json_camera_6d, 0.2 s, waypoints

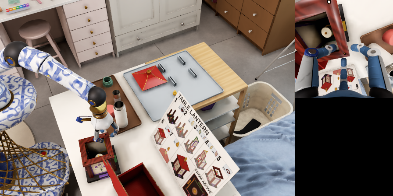R -184 162 1260, 2 66 75, 46 -67 58, 43, tips 0 -30 146, 25 14 146, -25 14 146. Base. Camera 1195, -4 -65 -75
{"arm": {"position": [-0.184, 0.162, 1.260], "rotation": [-0.888, -0.330, 0.321, 0.459, -0.670, 0.583], "gripper": 0.043, "thumb": [0.000, -0.030, 0.146], "index": [0.025, 0.014, 0.146], "middle": [-0.025, 0.014, 0.146]}, "base": [0.000, 0.000, 0.000]}

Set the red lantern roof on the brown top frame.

{"arm": {"position": [-0.184, 0.150, 1.248], "rotation": [-0.888, -0.329, 0.321, 0.459, -0.671, 0.582], "gripper": 0.044, "thumb": [0.000, -0.030, 0.147], "index": [0.026, 0.015, 0.146], "middle": [-0.027, 0.015, 0.146]}, "base": [0.000, 0.000, 0.000]}
